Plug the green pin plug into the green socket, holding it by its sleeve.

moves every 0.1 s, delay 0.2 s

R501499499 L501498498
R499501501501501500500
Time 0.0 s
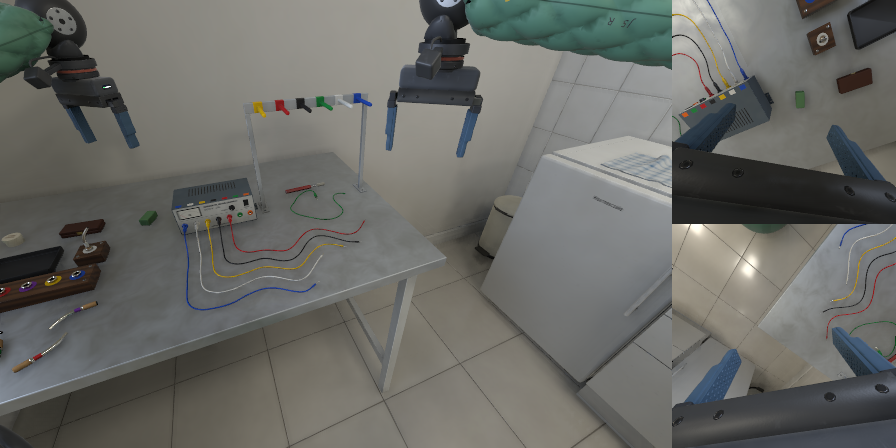C536 R539545371500600500404500526110e647509309 L376553402500600500403500526110e317538298

R497504505503503500497
R494511512506506500500
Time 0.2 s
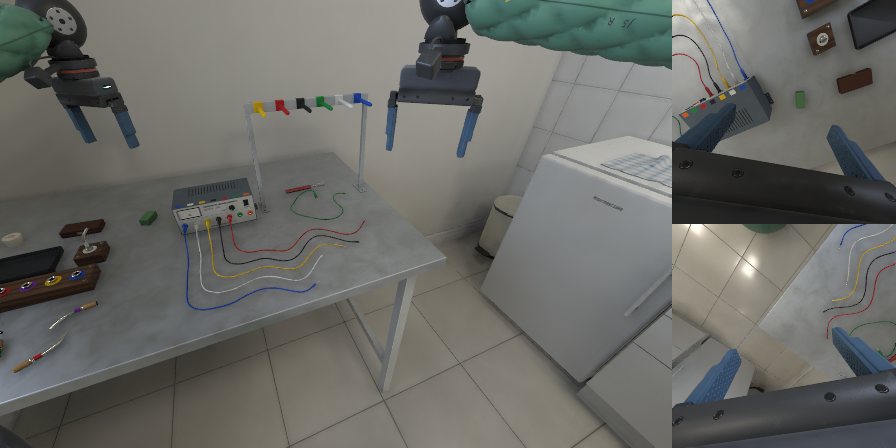C536 R539545371500600500404500527110e647509309 L376553402500600500403500526110e317538298

R490519520508511501497
R485527528511515502500
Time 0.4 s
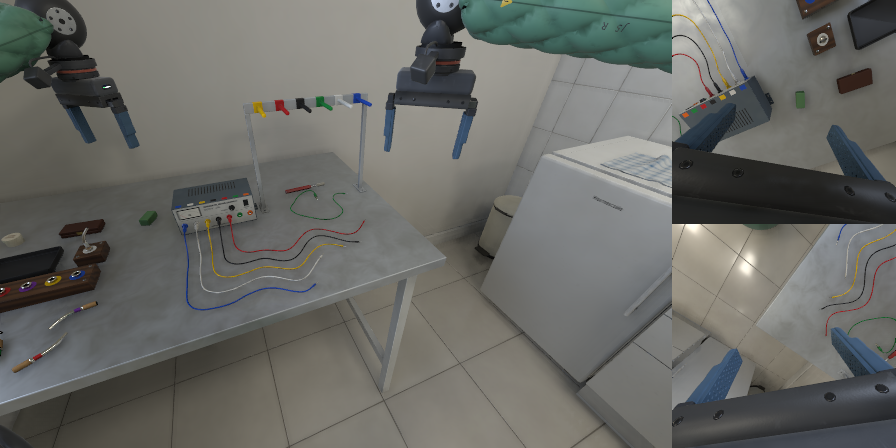C536 R537546373500600503404500529107e647509310 L376553402500600500403500526110e317538298

R481531533512519503497
R478531533512521504500e480508520
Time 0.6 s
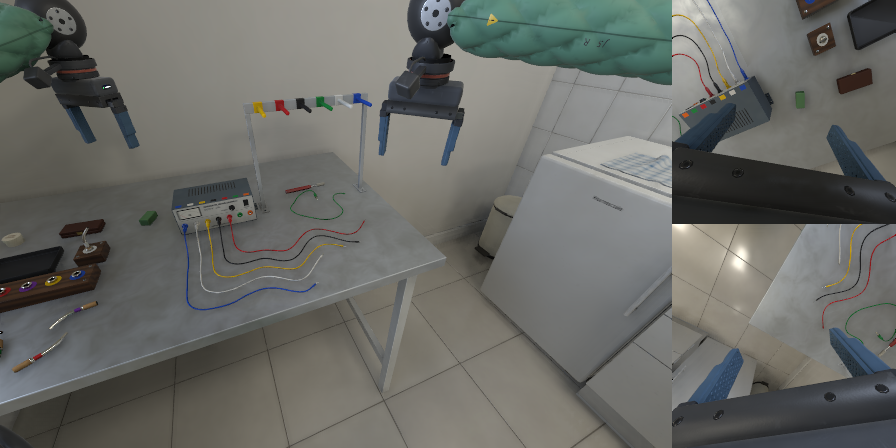C536 R535551378500600509408497538104e646510312 L376553402500600500403500526110e317538298

R476532532512522506500
R474530530511522507500
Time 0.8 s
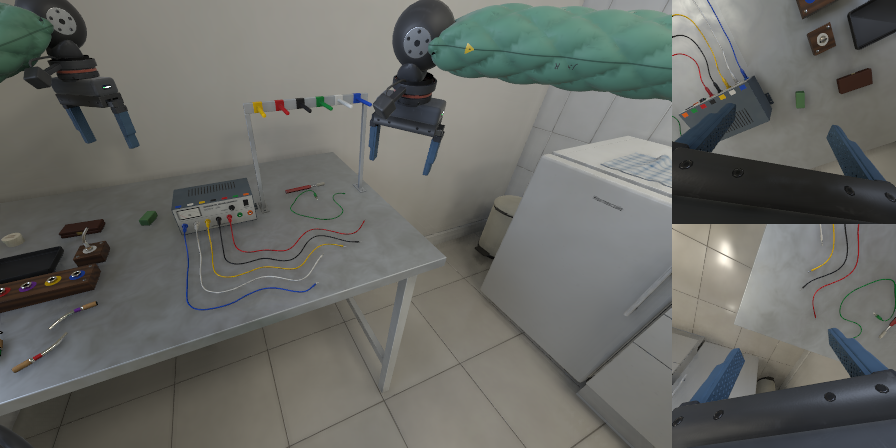C536 R530559386500598517414491551101e643512315 L376553402500600500403500526110e317538298

R473530530509524509495
R473529530508525510500 L501498499
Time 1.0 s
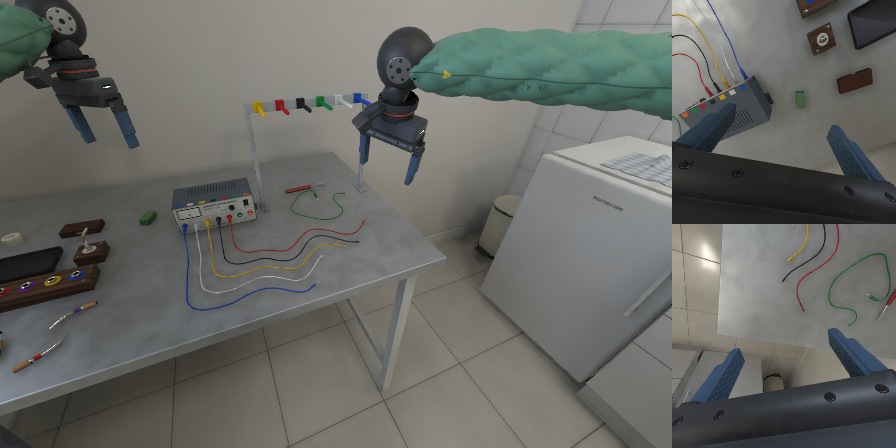C536 R525565392499597525424483563101e639513319 L376553402500600500403500526110e318538298

R473527529507524511500
R473525528506524511500
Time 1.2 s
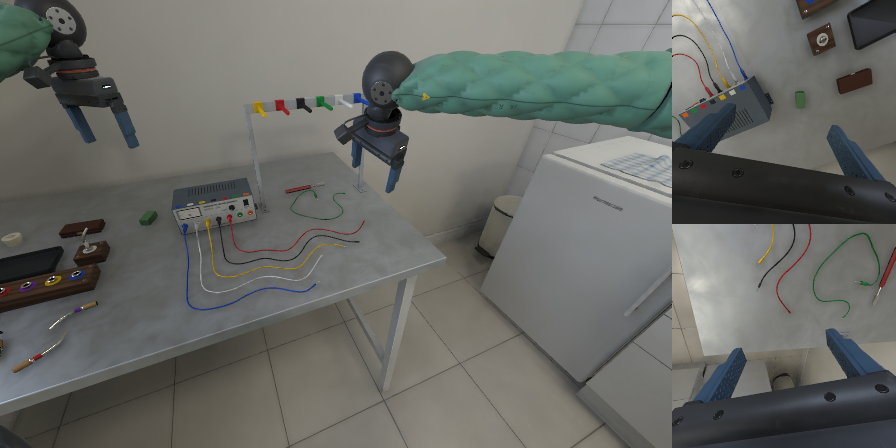C536 R519572399498595531438475574096e634517323 L376553402500600500403500526110e318538298

R474523526505524512495
R474522525504523513500
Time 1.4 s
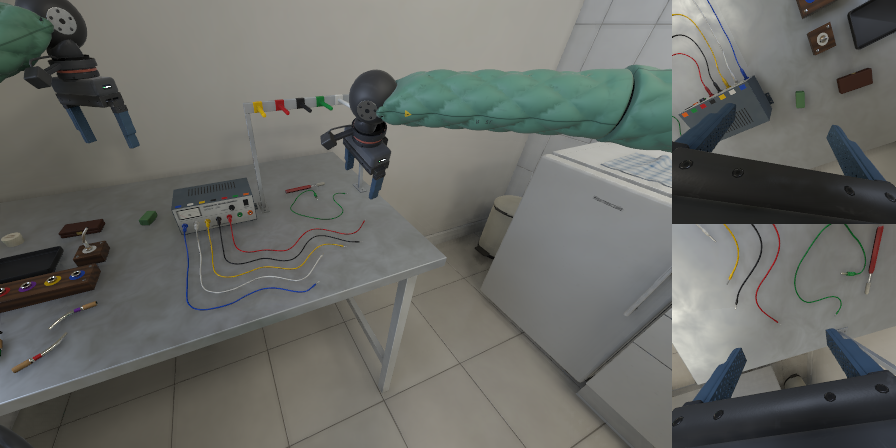C536 R513578406497593536454467583096e630520328 L376553402500600500403500526110e318537298

R475521526503523513500
R476519526502524513500
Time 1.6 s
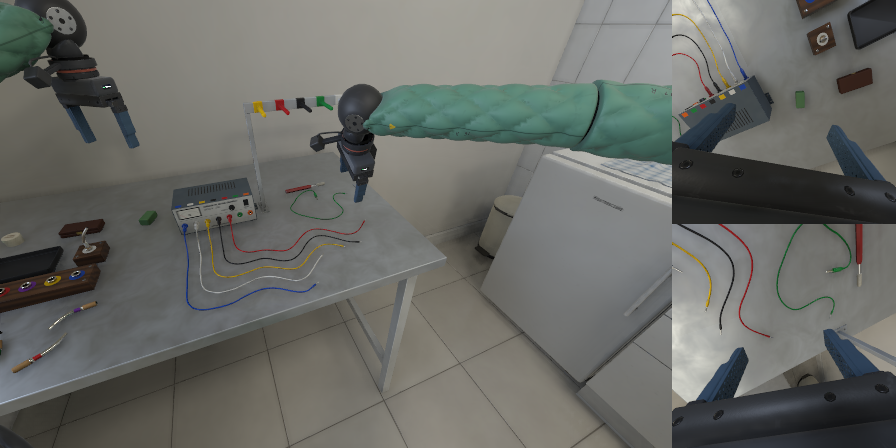C536 R508583411495592539472461588091e625524332 L376553402500600500403500526110e318537297

R475517526502523514500
R476516526501523514500e472524516
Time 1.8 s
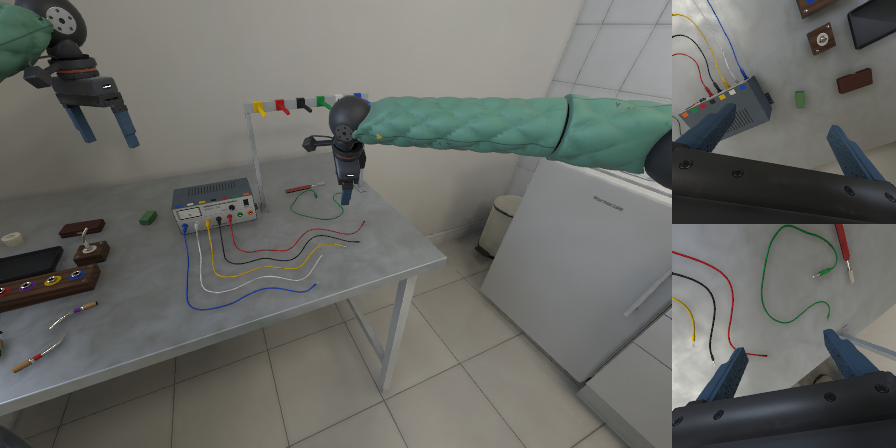C536 R502588417494591541492458591091e620529335 L376553402500600500403500526110e318537297

R478515526500523514500e471523515
R479513525500521514500
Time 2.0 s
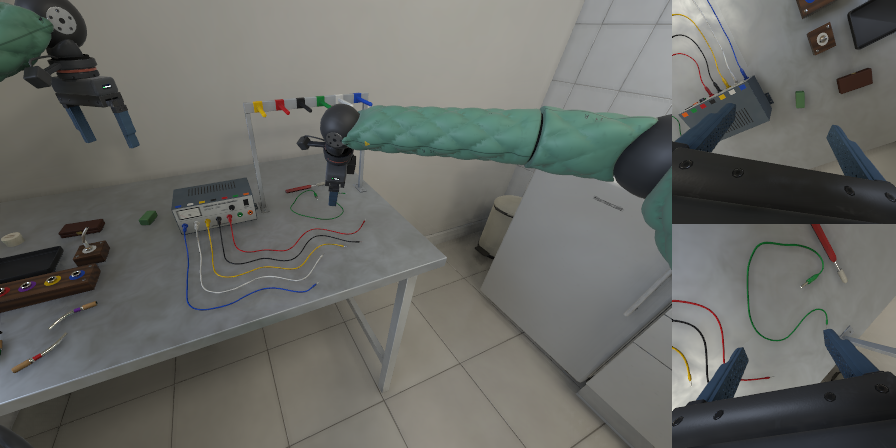C536 R497592423492590543511458590091e615534339 L376553402500600500403500526110e318537297

R483511522501518512500
R488507517501514509500
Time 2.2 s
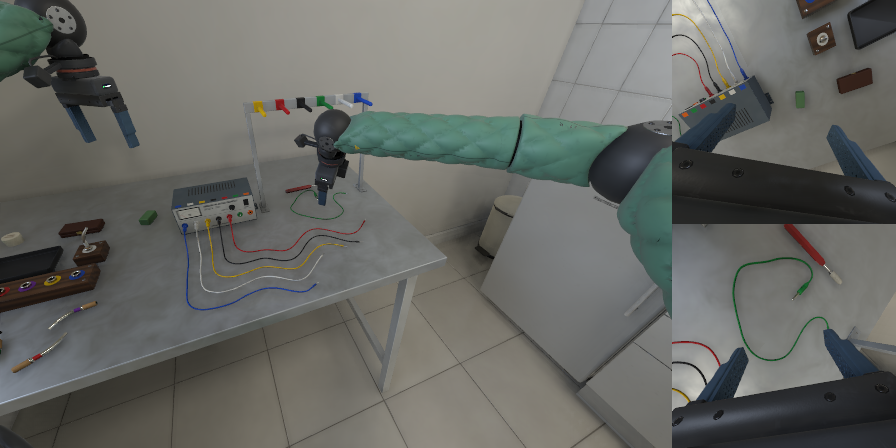C536 R492595429490589544530460587091e610538342 L376553402500600500403500526110e318537297

R493503510500508505500
R497500504500504503500
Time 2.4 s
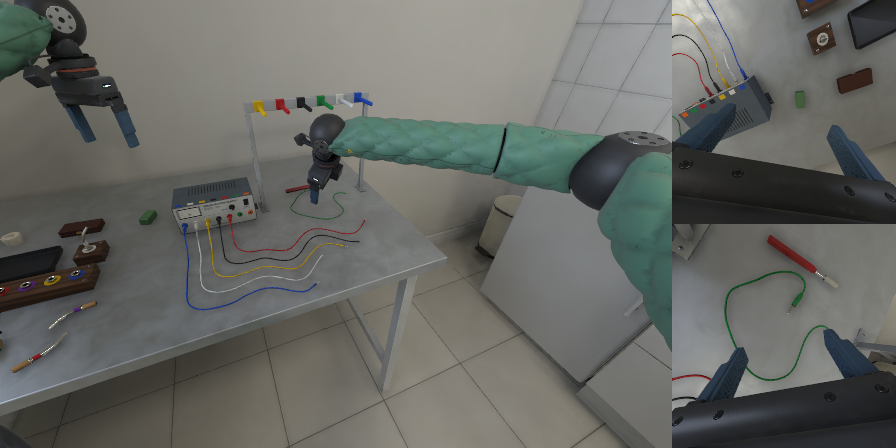C536 R489598433489588546544463582091e606542343 L376553402500600500403500526110e318537297

hold
hold
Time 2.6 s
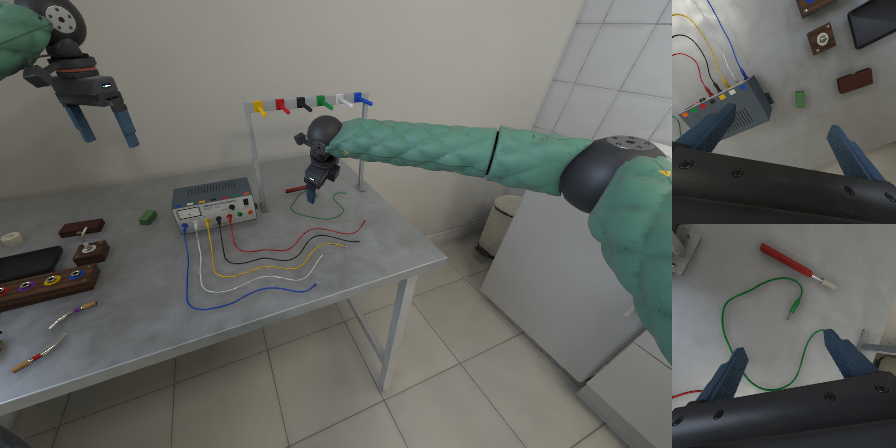C536 R488599435488588546548465580091e603544344 L376553402500600500403500526110e318537297

hold
hold
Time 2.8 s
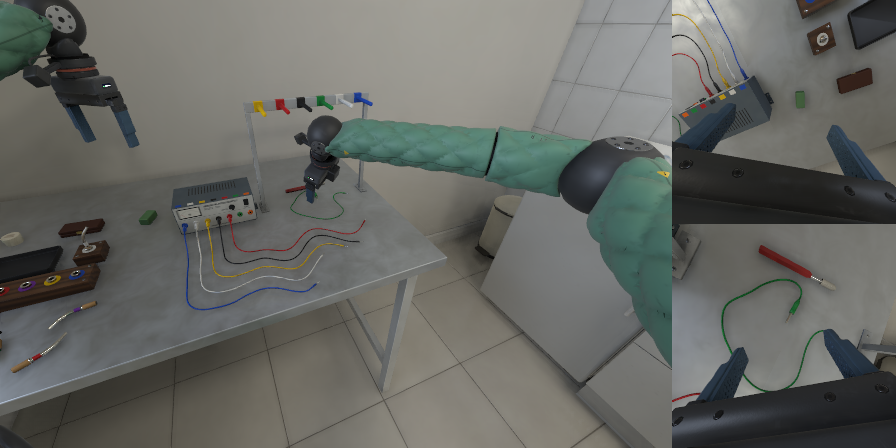C536 R488599435488588546550465580091e603544345 L376552402500600500403500526110e318537297

hold
hold
R501497498
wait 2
